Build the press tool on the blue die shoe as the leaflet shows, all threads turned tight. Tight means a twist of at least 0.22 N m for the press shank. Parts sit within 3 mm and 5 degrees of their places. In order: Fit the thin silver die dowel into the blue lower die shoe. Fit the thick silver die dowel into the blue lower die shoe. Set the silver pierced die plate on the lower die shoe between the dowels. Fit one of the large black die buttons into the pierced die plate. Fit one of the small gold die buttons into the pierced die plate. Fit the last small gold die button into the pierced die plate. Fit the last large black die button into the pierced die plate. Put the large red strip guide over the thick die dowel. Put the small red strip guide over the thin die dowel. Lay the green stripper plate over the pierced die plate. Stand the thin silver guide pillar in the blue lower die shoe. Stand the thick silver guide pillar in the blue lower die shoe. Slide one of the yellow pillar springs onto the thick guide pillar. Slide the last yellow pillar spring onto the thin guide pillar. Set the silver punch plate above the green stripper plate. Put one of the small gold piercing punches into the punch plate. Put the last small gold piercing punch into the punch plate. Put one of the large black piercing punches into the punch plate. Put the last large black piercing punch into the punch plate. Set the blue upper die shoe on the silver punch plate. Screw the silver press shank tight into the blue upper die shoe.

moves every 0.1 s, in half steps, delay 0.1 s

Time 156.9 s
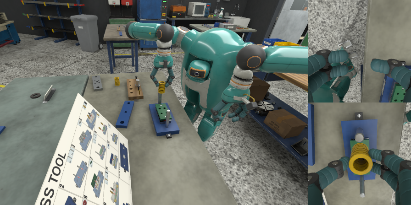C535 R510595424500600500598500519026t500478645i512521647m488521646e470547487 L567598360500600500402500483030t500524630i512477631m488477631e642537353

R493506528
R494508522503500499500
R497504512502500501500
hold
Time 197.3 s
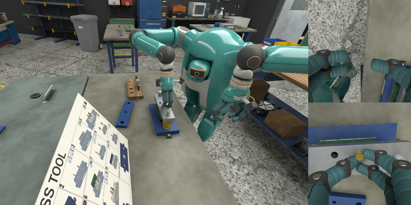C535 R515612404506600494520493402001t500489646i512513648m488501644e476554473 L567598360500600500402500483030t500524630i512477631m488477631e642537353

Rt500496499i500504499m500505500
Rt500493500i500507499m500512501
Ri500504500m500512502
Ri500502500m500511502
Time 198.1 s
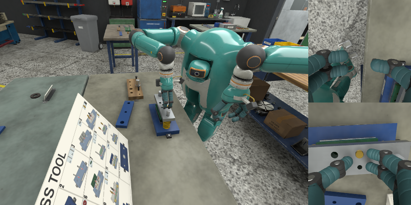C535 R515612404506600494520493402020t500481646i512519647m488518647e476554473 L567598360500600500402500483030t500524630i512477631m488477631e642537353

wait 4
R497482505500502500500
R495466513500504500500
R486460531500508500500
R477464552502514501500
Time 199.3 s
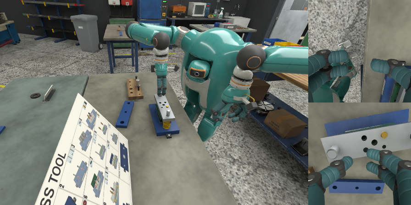C535 R507601423504600494503494400021t500481646i512519647m488518647e467546494 L567598360500600500402500483030t500524630i512477631m488477631e642537353

R459506592504524500500
R458512593504524500500
R457514591502524501500
R458516589502524501500e498494603
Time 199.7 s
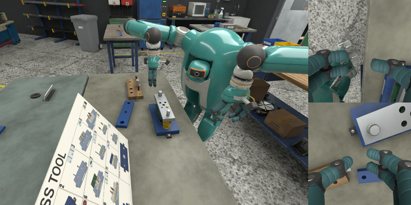C535 R497602443502600495485496401021t500481646i512519647m488518647e463546516 L567598360500600500402500483030t500524630i512477631m488477631e642537353

R459518592504524500500
R459518592504526500500
R459518592504524500500
R457516591502524501500
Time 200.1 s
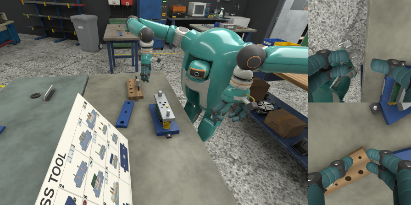C535 R488606463501600497467497406021t500481646i512519647m488518647e466545539 L567598360500600500402500483030t500524630i512477631m488477631e642537353

R458516589502524501500
R460516590504524500500
R460518590504524500500
R460520585503522499500
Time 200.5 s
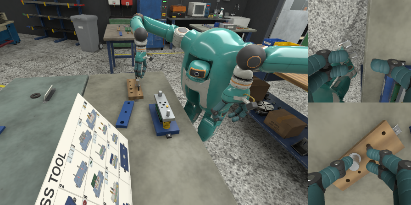C535 R478609482500600498450499413021t500481646i512519647m488518647e475543560 L567598360500600500402500483030t500524630i512477631m488477631e642537353

R465524572503520499500
R475528555502514501500
R484532535502510501500
R491532520
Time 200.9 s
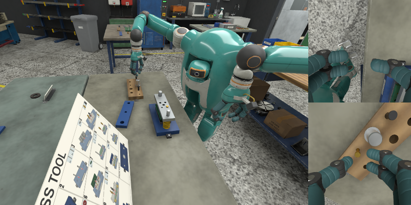C535 R472615497500600499439500421021t500481646i512519647m488518647e483541569 L567598360500600500402500483030t500524630i512477631m488477631e642537353

R495520509
hold
R500500500
hold
hold
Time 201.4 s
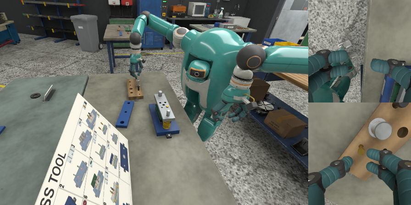C535 R471619499500600500438500421021t500481646i512519647m488518647e483542570 L567598360500600500402500483030t500524630i512477631m488477631e642537353

R497516498
R492530498500502500500
R494532499
R498524499t500504500i500495500m500496500
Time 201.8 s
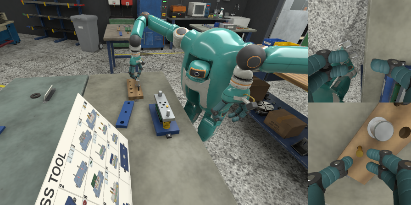C535 R470623498500600500438500422021t500481646i512519647m488518647e481544569 L567598360500600500402500483030t500524630i512477631m488477631e642538353

R500518500t500505500i500494500m500495500
R500512500t500505500i500494500m500495500
Rt500505500i500494500m500495500
R500502500t500505500i500494500m500495500
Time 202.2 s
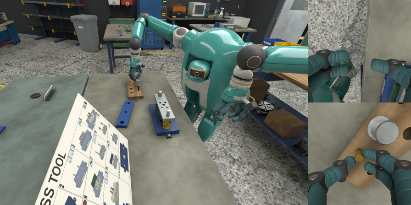C535 R470626498500600500437500422010t500486646i512513647m488513647e481545568 L567598360500600500402500483030t500524630i512477631m488477631e642537353

Rt500503500i500497500m500495500
Rt500500499i500499499m500495500
Rt500499499m500495500
Rt500504498i500495498m500499499
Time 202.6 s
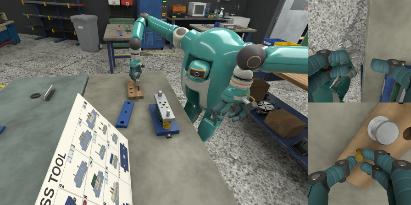C535 R470626498500600500437500422006t500487646i512512647m488507647e481545568 L567598360500600500402500483030t500524630i512477631m488477631e642537353

Rt500508498i500493498m500498498
Rt500511496i500491497m500496497
Ri500490497
Rt500508497i500489496
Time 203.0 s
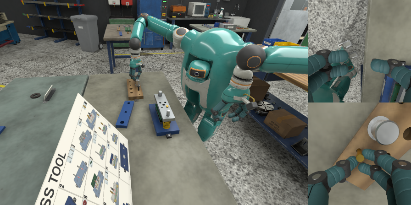C535 R470626498500600500437500422001t500490645i512512648m488503644e481545568 L567598360500600500402500483030t500524630i512477631m488477631e642537353

R500496500m500499500
R500476500
R499450497t500507497
R503424488500496500500
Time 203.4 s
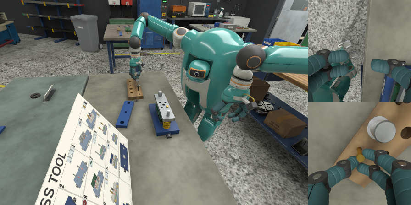C535 R470621498500600500437500422000t500490645i512512648m488503644e482543569 L567598360500600500402500483030t500524630i512477631m488477631e642537353

R511408474500492500500
R517416454500488500500e482484471 Le500502500
R523436437500484500500
R531460419500480500500
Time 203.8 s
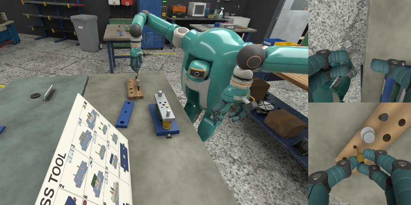C535 R473603489500600500445499417000t500490645i512512648m488503644e478540563 L567598360500600500402500483030t500524630i512477631m488477631e642538353

R539482405501478498500
R540490398500476500500
R541494397500474500500
R541494397500474500500e466506383
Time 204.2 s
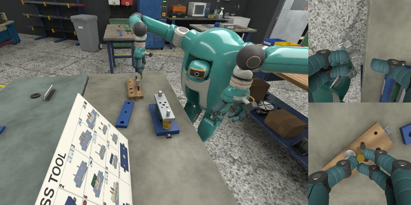C535 R482600468500600500461500408000t500490645i512512648m488503644e467543540 L567598360500600500402500483030t500524630i512477631m488477631e642538352

R541494397500474500500e476500385
R540494398498474499500
R540494398498474499500
R540492398497474501500
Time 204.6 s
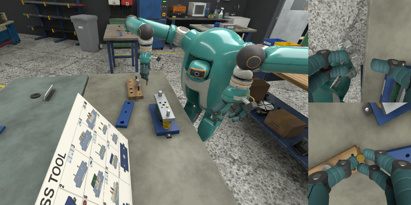C535 R491599445500600500479501402000t500490645i512512648m488503644e464544514 L567598360500600500402500483030t500524630i512477631m488477631e642538352

R541494397499474502500
R541498397500474500500
R541500397498474499500t500506498i500488495
R540500398498474499500e539498400
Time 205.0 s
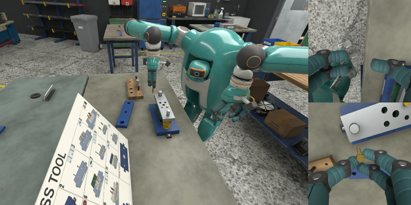C535 R501598422500600500499501400000t500490645i512512648m488503644e469545490 L567598360500600500402500483030t500524630i512477631m488477631e642538352

R541500401499476502500
R537500413499478502500
R530506427498480499500
R520514449498488499500
